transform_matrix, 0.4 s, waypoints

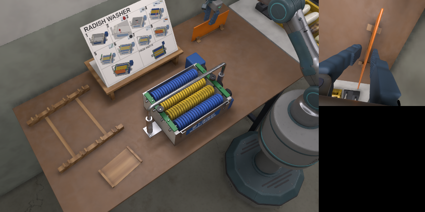R 722 156 123, 5 1 -100, 99 15 5, 28. Base. Camera -240 927 1172, 46 -23 -86, -44 -90 0
matrix: -0.152 0.987 0.049 0.722 0.988 0.151 0.011 0.156 0.004 0.050 -0.999 0.123; gripper: 0.028
base: 0.000 0.000 0.000

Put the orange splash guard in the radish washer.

matrix: -0.152 0.987 0.050 0.719 0.988 0.152 0.012 0.156 0.004 0.051 -0.999 0.098
